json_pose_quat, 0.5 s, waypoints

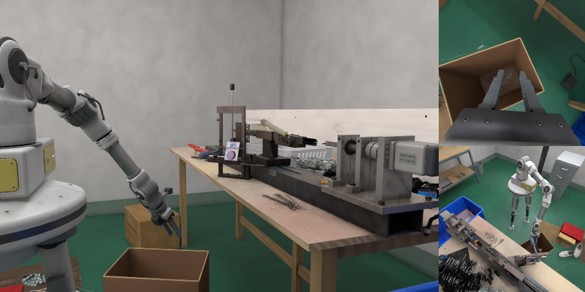R 430 484 554, 43 34 -84, 63 -78 0, 35. Camera 233 -695 1023, 31 95 -11, 95 -31 -1
{"arm": {"position": [0.430, 0.484, 0.554], "rotation": [0.094, -0.902, -0.321, -0.271], "gripper": 0.035}}

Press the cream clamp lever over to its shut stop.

{"arm": {"position": [0.451, 0.425, 0.659], "rotation": [0.080, -0.915, -0.271, -0.288], "gripper": 0.025}}
